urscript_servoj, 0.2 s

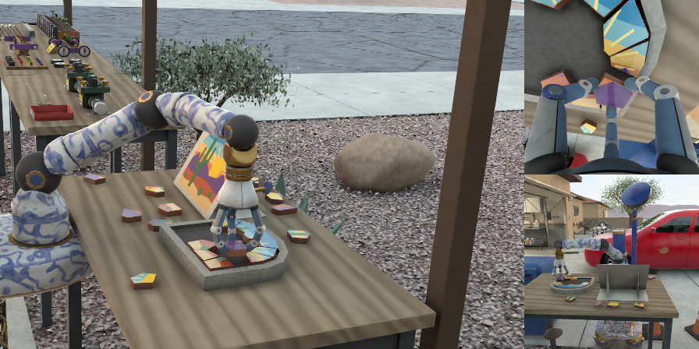R joints 16 56 -72 67 50 87 23, 419 -435 73, -3 -6 -100, -17 -98 6, 45, tips 0 -29 146, 25 15 146, -28 16 146. Torso joints 416. Base. Camera -161 -1830 709, 40 87 -30, 92 -40 6
servoj([0.2785, 0.9776, -1.2610, 1.1638, 0.8706, 1.5114, 0.3974])
rq_move(174)
set_thumb([0.000, -0.029, 0.146])
set_index([0.025, 0.015, 0.146])
set_middle([-0.028, 0.016, 0.146])
set_torso([0.416])
set_base([0.000, 0.000, 0.0000])

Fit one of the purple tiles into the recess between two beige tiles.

servoj([0.2702, 0.9790, -1.2654, 1.1740, 0.8711, 1.4973, 0.4045])
rq_move(201)
set_thumb([-0.001, -0.015, 0.141])
set_index([0.005, 0.008, 0.137])
set_middle([-0.005, 0.004, 0.136])
set_base([0.000, 0.000, -0.0001])
